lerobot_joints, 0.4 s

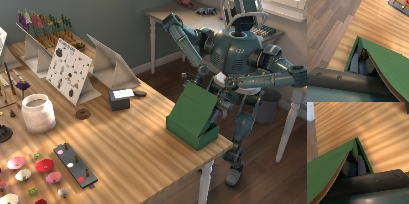R joints 129 11 -130 123 -109 65 -40, 443 -81 133, 60 -16 -78, -40 -91 -12, 3. L joints 112 39 -117 123 56 -59 94, 487 107 136, 61 -14 -78, -10 -99 10, 2. Torso joints 298. Base. Camera 1647 609 1109, -66 -49 -57, -60 80 0
{"right_j1.pos": 128.7, "right_j2.pos": 10.8, "right_j3.pos": -130.1, "right_j4.pos": 123.4, "right_j5.pos": -108.5, "right_j6.pos": 64.9, "right_j7.pos": -40.2, "right_grip.pos": 2, "left_j1.pos": 111.9, "left_j2.pos": 39.1, "left_j3.pos": -117.5, "left_j4.pos": 123.4, "left_j5.pos": 55.8, "left_j6.pos": -59.4, "left_j7.pos": 93.7, "left_grip.pos": 2, "t1.pos": 297.6, "forward.pos": 0.0, "left.pos": 0.0, "turn_left.pos": 0.0}

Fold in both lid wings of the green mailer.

{"right_j1.pos": 124.6, "right_j2.pos": 0.5, "right_j3.pos": -134.8, "right_j4.pos": 126.6, "right_j5.pos": -121.7, "right_j6.pos": 73.4, "right_j7.pos": -26.3, "right_grip.pos": 0, "left_j1.pos": 104.6, "left_j2.pos": 41.5, "left_j3.pos": -121.6, "left_j4.pos": 130.3, "left_j5.pos": 28.7, "left_j6.pos": -61.4, "left_j7.pos": 104.4, "left_grip.pos": 1, "t1.pos": 297.4, "forward.pos": 0.0, "left.pos": 0.2, "turn_left.pos": 0.0}
